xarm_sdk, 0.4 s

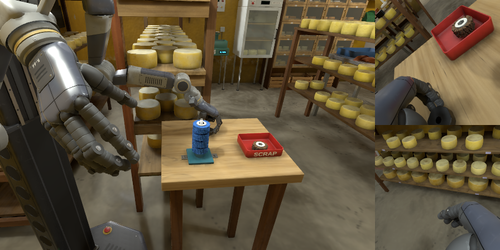R 408 -174 333, 50 47 -73, 46 -85 -23, 96, tips 15 -12 123, 21 106 124, 4 106 125, -13 107 122, -28 104 102. L 404 390 20, 0 0 -100, -89 -45 0, 43, tips 15 -18 124, 24 -75 126, 6 -75 125, -10 -40 66, -21 -40 59. Base. Camera 573 -403 485, -28 83 -48, 95 33 2
right.set_servo_cartesian([408.2, -173.7, 332.8, -162.1, -40.2, 16.6])
right.set_gripper_position(850)
right.move_thumb(14.9, -12.0, 123.1)
right.move_index(21.1, 105.6, 124.2)
right.move_middle(3.9, 106.3, 125.3)
right.move_ring(-12.5, 106.7, 121.6)
right.move_little(-28.2, 104.3, 102.2)
left.set_servo_cartesian([403.9, 390.5, 19.9, 180.0, 0.1, -63.4])
left.set_gripper_position(378)
left.move_thumb(14.9, -17.6, 124.0)
left.move_index(23.8, -75.1, 125.5)
left.move_middle(6.5, -75.4, 125.2)
left.move_ring(-9.9, -40.2, 66.1)
left.move_little(-21.1, -39.5, 59.3)
base.move(0.0, 0.0, 0.0)

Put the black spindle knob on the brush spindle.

right.set_servo_cartesian([408.1, -173.7, 332.8, -162.1, -40.3, 16.7])
left.set_servo_cartesian([403.4, 390.6, 20.2, 180.0, 0.1, -63.4])
left.set_gripper_position(216)
left.move_thumb(15.8, -34.7, 121.2)
left.move_index(23.0, -64.8, 123.7)
left.move_middle(6.5, -66.3, 123.5)
left.move_ring(-9.9, -40.2, 65.8)
left.move_little(-21.2, -39.6, 58.6)
base.move(0.1, -0.1, 0.0)
